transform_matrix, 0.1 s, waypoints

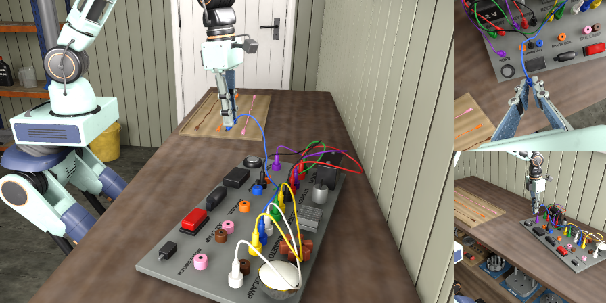R 532 -195 173, 12 -4 -99, -34 -94 0, 10. Base. Camera 600 -1015 446, -8 91 -40, 100 9 0
matrix: 0.935 -0.336 0.115 0.532 -0.334 -0.942 -0.037 -0.195 0.121 -0.004 -0.993 0.173; gripper: 0.010
base: 0.000 0.000 0.000

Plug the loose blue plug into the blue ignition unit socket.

matrix: 0.937 -0.120 0.328 0.555 -0.115 -0.993 -0.033 -0.222 0.330 -0.007 -0.944 0.177; gripper: 0.000
base: 0.001 -0.001 0.000
